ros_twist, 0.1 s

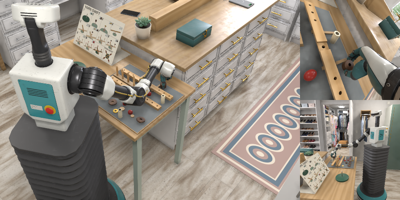R 605 -390 841, 0 0 -100, 98 19 0, 33, tips 15 23 124, 24 70 126, 6 71 125, -10 41 57, -22 41 52. Base. Camera -860 -587 2088, 71 14 -69, 21 -98 2

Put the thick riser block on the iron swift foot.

twist: {linear: {x: 0.001, y: 0.023, z: 0.117}, angular: {x: 0.01, y: 0.02, z: -0.05}}
gripper: {position: 0.018}
thumb: {thumb_x: 0.000, thumb_y: 0.000, thumb_z: 0.000}
index: {index_x: 0.000, index_y: 0.000, index_z: 0.000}
middle: {middle_x: 0.000, middle_y: -0.009, middle_z: -0.010}
ring: {ring_x: 0.000, ring_y: 0.000, ring_z: 0.000}
little: {little_x: -0.003, little_y: 0.010, little_z: -0.008}
cmd_vel: {linear: {x: 0.000, y: 0.000}, angular: {z: 0.00}}
